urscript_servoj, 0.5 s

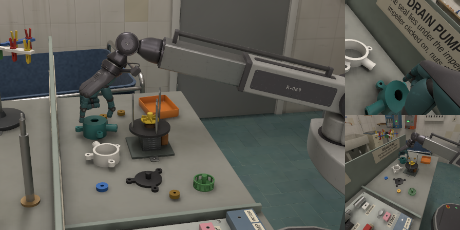R joints 4 102 222 19 -70 -31, 829 18 60, 0 1 -100, 90 44 0, 45, tips 15 4 122, 15 90 122, 6 36 86, -9 31 78, -18 32 70. Torso joints 474. Base. Camera 734 1309 667, -9 -90 -42, -100 8 4
servoj([0.0671, 1.7806, 0.222, 0.3325, -1.2190, -0.5446])
rq_move(133)
set_thumb([0.015, 0.004, 0.122])
set_index([0.015, 0.090, 0.122])
set_middle([0.006, 0.036, 0.086])
set_ring([-0.009, 0.031, 0.078])
set_little([-0.018, 0.032, 0.070])
set_torso([0.474])
set_base([0.000, 0.000, 0.0000])

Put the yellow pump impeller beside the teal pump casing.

servoj([-0.0139, 1.8950, 0.158, 0.1861, -1.2747, -0.2866])
rq_move(189)
set_thumb([0.015, 0.017, 0.122])
set_index([0.015, 0.075, 0.123])
set_little([-0.018, 0.032, 0.071])
